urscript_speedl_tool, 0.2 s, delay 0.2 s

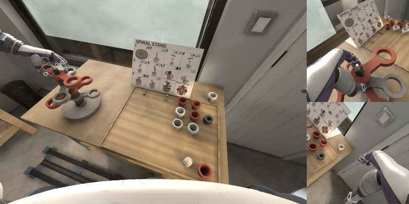R 450 244 178, 0 100 0, 0 0 100, 96, tips 15 -12 123, 21 106 124, 4 106 125, -13 107 122, -28 104 102. L -439 342 434, 29 90 -31, -73 0 -69, 48, tips 14 -16 124, 23 -79 125, 6 -79 125, -10 -43 56, -22 -41 51. Base. Head 0 52. Camera 594, 0 79 62, 100 0 0

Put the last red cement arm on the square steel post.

speedl(in_tool([0.000, 0.000, 0.000, 0.00, 0.00, 0.00]), a=5) # right
rq_move(0) # right
set_thumb([0.000, 0.000, 0.000]) # right
set_index([0.000, 0.000, 0.000]) # right
set_middle([0.000, 0.000, 0.000]) # right
set_ring([0.000, 0.000, 0.000]) # right
set_little([0.000, 0.000, 0.000]) # right
speedl(in_tool([-0.003, 0.000, 0.006, 0.00, 0.00, 0.00]), a=5) # left
rq_move(165) # left
set_thumb([-0.020, 0.135, 0.050]) # left
set_index([0.009, -0.091, 0.030]) # left
set_middle([0.000, -0.042, 0.013]) # left
set_ring([0.000, 0.000, 0.000]) # left
set_little([0.000, 0.000, 0.000]) # left
set_base([0.000, 0.000, 0.00])
set_head([0.00, 0.00])
